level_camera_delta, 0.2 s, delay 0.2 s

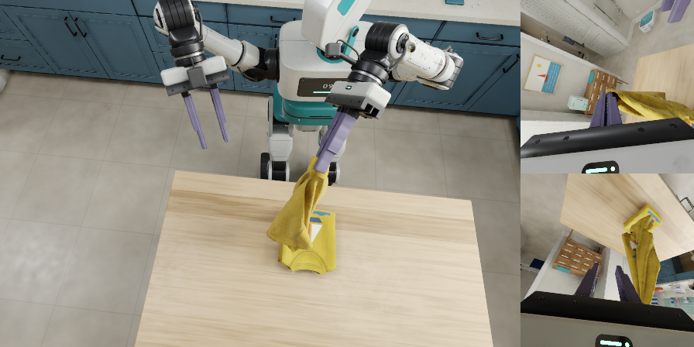R -102 647 365, 23 72 -65, 94 3 35, 40. L 115 579 269, -45 46 -76, -30 73 62, 2. Base. Camera 1155, 0 92 40, 100 0 0

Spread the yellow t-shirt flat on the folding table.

R500500500 L500500500500500500498
